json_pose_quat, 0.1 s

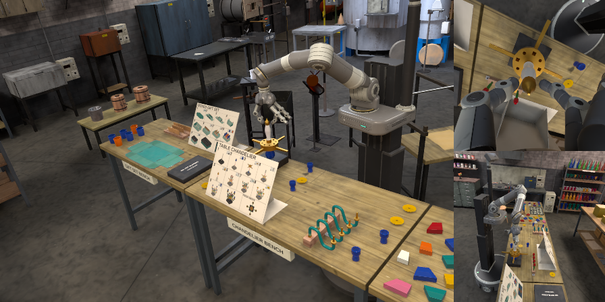R 426 -356 1144, 0 1 -100, -54 84 1, 36, tips 0 -31 176, 30 124 157, 0 28 178, -30 122 159. Base. Camera 1508 1206 1958, -40 -79 -46, -85 51 -14
{"arm": {"position": [0.426, -0.356, 1.144], "rotation": [0.002, -0.284, 0.959, 0.003], "gripper": 0.036, "thumb": [0.000, -0.031, 0.176], "index": [0.030, 0.124, 0.157], "middle": [0.000, 0.028, 0.178], "ring": [-0.030, 0.122, 0.159]}, "base": [0.000, 0.000, 0.000]}

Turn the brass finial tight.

{"arm": {"rotation": [0.001, -0.507, 0.862, 0.004], "index": [0.030, 0.124, 0.158], "middle": [0.000, 0.029, 0.178], "ring": [-0.030, 0.125, 0.156]}}
